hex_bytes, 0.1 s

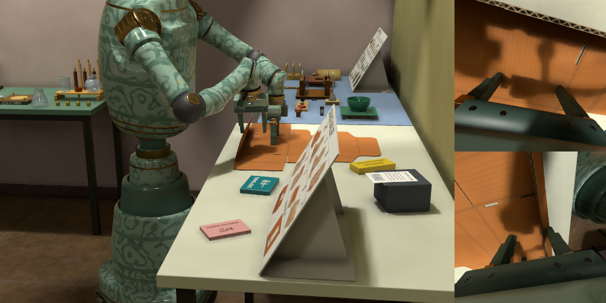R 77 538 2001, 8 97 22, -99 4 15, 64. L 157 595 2102, 1 100 0, 15 0 99, 110. Base. Camera 610, -1 29 96, 100 2 0

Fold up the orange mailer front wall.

8167A98538097C47FA759800800800800800800000800800800
